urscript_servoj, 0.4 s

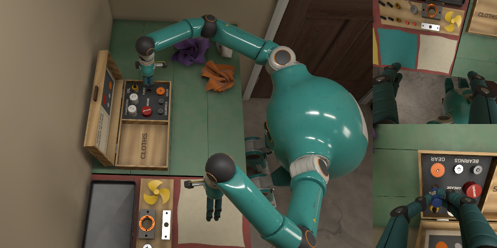R joints 114 63 -60 72 89 -104 -55, 629 -261 866, -1 0 -100, 0 100 0, 8, tips 0 -13 145, 12 10 146, -12 14 147. L joints 166 86 -95 93 -57 115 -44, 445 298 1095, 0 0 -100, 0 -100 0, 126, tips 0 75 145, 12 -74 147, -12 -74 147. Torso joints 308. Base. Camera 577 559 2126, -7 -43 -90, -100 7 4
servoj([1.9841, 1.0926, -1.0505, 1.2524, 1.5594, -1.8072, -0.9526]) # right
rq_move(240) # right
set_thumb([0.000, -0.013, 0.145]) # right
set_index([0.012, 0.010, 0.146]) # right
set_middle([-0.012, 0.014, 0.147]) # right
servoj([2.8919, 1.5052, -1.6500, 1.6317, -0.9952, 2.0152, -0.7702]) # left
rq_move(0) # left
set_thumb([0.000, 0.075, 0.145]) # left
set_index([0.012, -0.074, 0.147]) # left
set_middle([-0.012, -0.074, 0.147]) # left
set_torso([0.308])
set_base([0.000, 0.000, 0.0000])

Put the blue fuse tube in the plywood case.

servoj([1.9633, 1.0934, -1.0796, 1.2612, 1.5564, -1.7586, -0.9521]) # right
rq_move(255) # right
set_thumb([0.000, -0.005, 0.142]) # right
set_index([0.012, 0.005, 0.144]) # right
set_middle([-0.012, 0.003, 0.143]) # right
servoj([2.8891, 1.5062, -1.6512, 1.6336, -0.9952, 2.0122, -0.7707]) # left
set_torso([0.309])
set_base([0.000, 0.000, 0.0001])
